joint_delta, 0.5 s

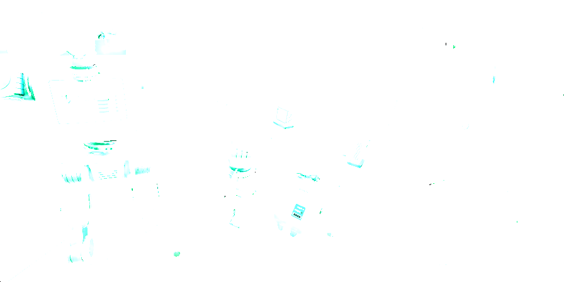R joints 124 5 -94 92 -56 88 -95, 340 28 1101, 0 0 -100, 0 -100 0, 94. L joints 77 48 -78 67 -100 89 -29, 537 392 878, 0 2 -100, 73 68 1, 5. Torso joints 362. Camera 1081 143 1381, -86 27 -43, 28 96 3

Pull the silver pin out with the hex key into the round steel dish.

R500500500500500500500500 L555515492572500619558496
